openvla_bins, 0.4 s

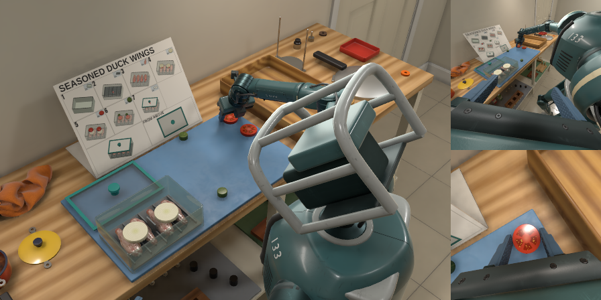R 16 -117 1686, -19 37 91, 91 -27 31, 55. L -88 274 791, 20 -31 93, 92 38 -7, 110. Base. Camera 1921, 0 -75 -66

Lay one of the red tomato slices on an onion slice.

117 131 101 128 127 127 127 128 128 128 128 128 128 255 128 128 128
